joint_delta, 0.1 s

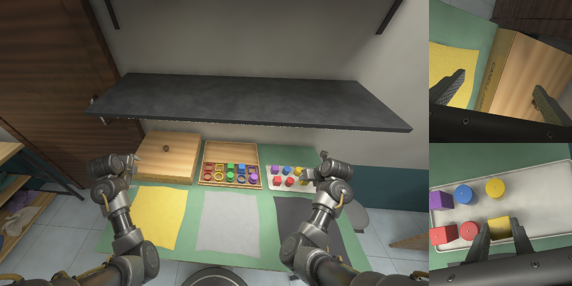R joints 19 -4 39 99 -19 -93 -17, 540 -431 853, 40 -2 -91, -5 -100 0, 32. L joints 16 -8 28 112 -11 -97 -108, 540 355 902, 48 0 -88, 88 0 48, 110. Torso joints 817. Base. Head 0 46. Camera 131 0 1515, 70 0 -72, 0 -100 0

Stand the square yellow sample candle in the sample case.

R509493463543506450529496 L500500501500500500499500 B500500500 E500500
